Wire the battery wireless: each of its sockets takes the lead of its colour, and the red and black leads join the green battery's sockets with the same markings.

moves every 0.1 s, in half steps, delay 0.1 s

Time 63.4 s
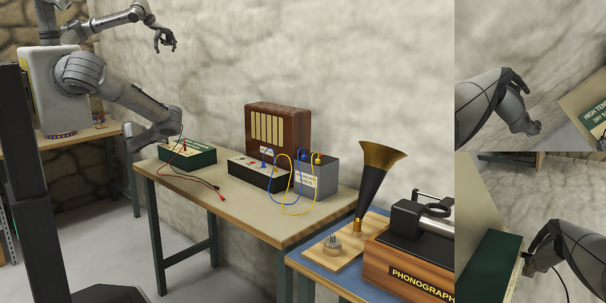C518 R416625694582546533466494594005t517535622i519563623m507548568r489547560e439576592 L421518731500600500418500443039t513488630i516414628m507453581r489457571e314491717

R495464458506510516500t498490500i498511500m500498508r500497507 L501510484498500499500t502490494i501509497
R524456441510516524500t499494500m499500507r500499506e545504461 L506522470497500498500t502491497i502510499
R554446426511520532500t500498500m499501505r500499504e565502438 L516540450495500497500t501493499i500505500
R576440416512524535500r500500503e573502420 L519554435492500494500i501505500
R588438410512526538500m500500502e573502407 L521566424490500493500t501496500i500503500
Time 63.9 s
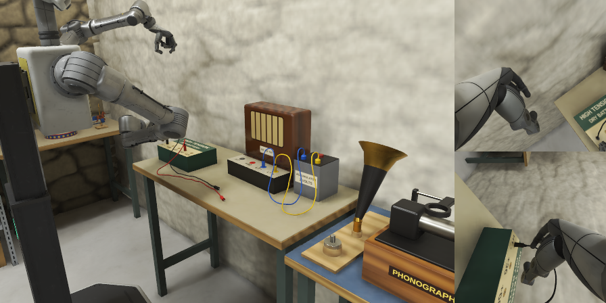C518 R418617683577558528477483596020t515525622i517576623m507547578r489544570e448577584 L422522726501600498418500443020t515476622i518426623m507453581r489457571e314492717

R589440408514526536500e567502401 L520570419490498493500i500502500
R590442409514526536500e562498394 L521574414489498492500t500501500
R591446408514526536500e555496390 L522576413489500492500t500496499i501505499m500500499r500500499
R594448407512526538500e549492385 L524576414489500492500t500498500i500501500m500500499r500499500
R594450407512524538500e544488382 L524576414489500492500t500497499i500502499
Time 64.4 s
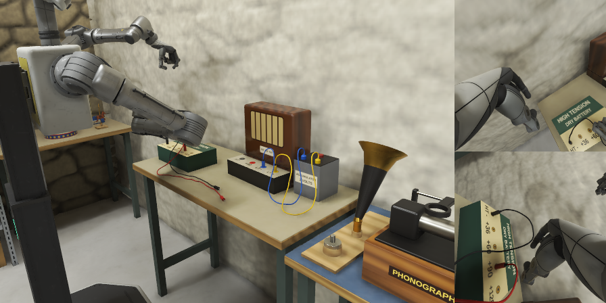C518 R440603661559578522506469595020t516525622i517576623m507547580r489544571e465577558 L428541706508599489418500442015t516473622i518429623m507453580r489457571e317498719

R595450406514524536500e537480377 L524576414489500492500t500499500i499498500m500500501r500500501
R594452404514526536500e531474375 L522578413489500492500
R592454403511526537500e522470374 L522576413489500492500
R592458403511524537500e516460372 L521578414489500492500
R590460402514524536500e510452368 L522578416489498492500
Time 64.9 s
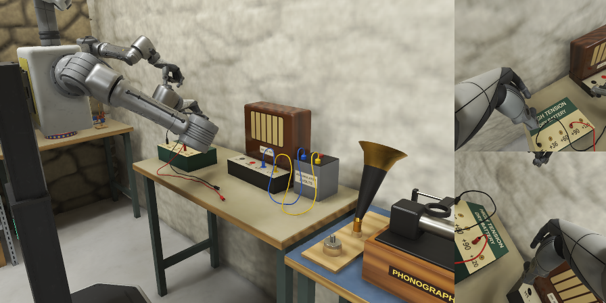C518 R463591637534592521537467587020t516525622i517576623m507547580r489544571e474572526 L435560684515597480419500442013t516470622i518429623m507453580r489457572e327511722

R590460399514524536500e501444369 L524578414490498490500
R588462398512524538500e493438371 L522576413490500490500
R587464397512524538500e485426375 L521576414489500492500
R585468393514526536500 L521578414489500492500
R581470391512524535500 L521578417489500492500
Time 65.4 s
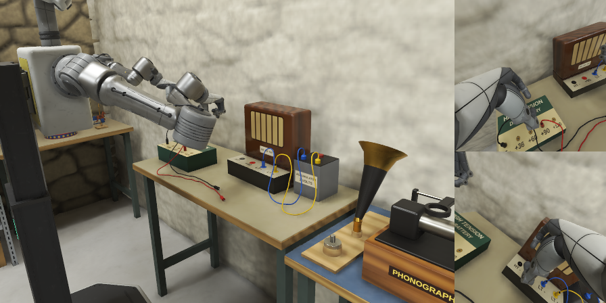C518 R487581609504596529566476571020t516525622i517576623m507547580r489544571e472553485 L442582660522593470419500441013t516470622i518429623m507453580r489457572e344538719

R578474389511524537500 L521578417490500493500
R574476388512524538500 L522574420491498491500e544596458
R564480388512522535500 L518570425491498491500e535588456
R552484397511520530500 L514560434490500493500e527576458
R535488422507516522500 L510546451493500495500e519558467
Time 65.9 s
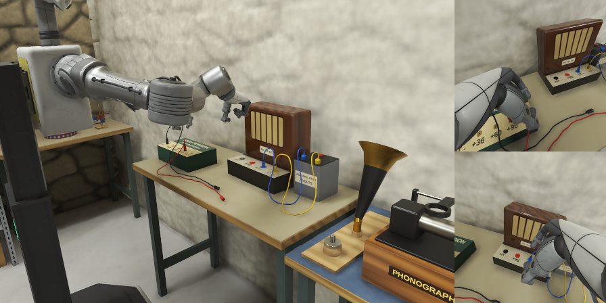C518 R504576584483590539583492556020t516525622i517576623m507547580r489544571e462533465 L448599641528589463419500441013t516470622i518429623m507453580r489457572e353558711

R520492451502510514500 L507530469496500495500e512538476
R509496477501504506500 L502514487
L500504497
hold
hold
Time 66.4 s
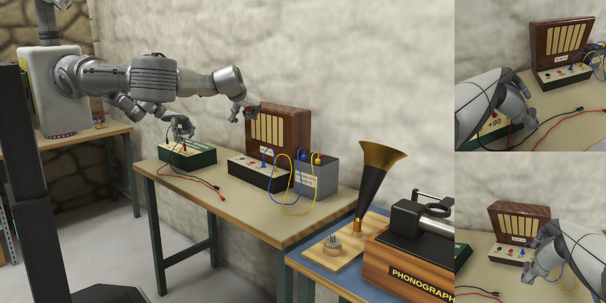C518 R509574572476586544587499549020t516525622i517576623m507547580r489544571e457521459 L450607633530587460419501441013t516470622i518429623m507453580r489457572e356567706

hold
hold
R493498503 L496498502
L495498504
R493498503
hold
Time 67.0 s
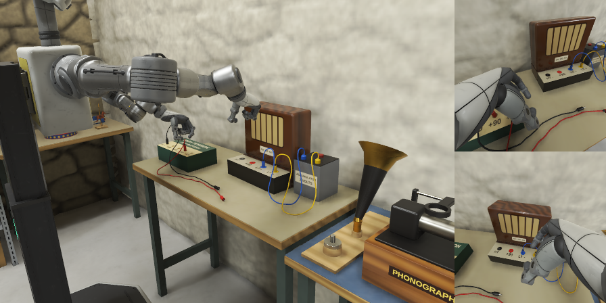C518 R509574573476586544587499549020t516525622i517576623m507547580r489544571e457521459 L450607633530587460419501441013t516470622i518429623m507453580r489457572e356567706

hold
hold
B500495500
B501483500
B501469500
B501462500
